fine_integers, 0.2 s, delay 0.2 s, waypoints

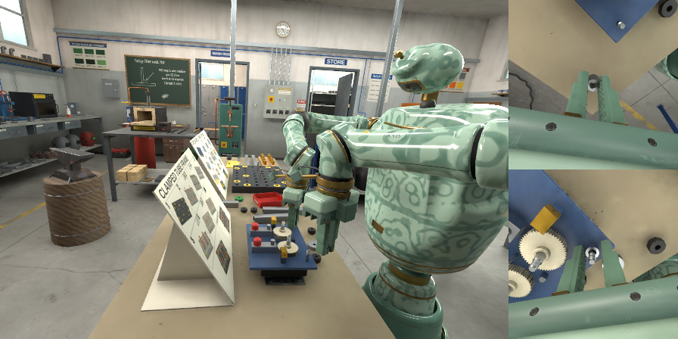R 444 15 917, 0 1 -100, -51 -86 0, 21. L 438 241 986, 0 2 -100, -88 -48 -1, 14. Base. Camera 635 649 1264, -9 -96 -27, -100 8 5
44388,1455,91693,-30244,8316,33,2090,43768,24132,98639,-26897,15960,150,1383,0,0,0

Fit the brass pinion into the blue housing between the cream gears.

44137,-1534,97693,-30195,8438,41,2149,43684,23135,99139,-26888,15925,86,0,-3,31,1
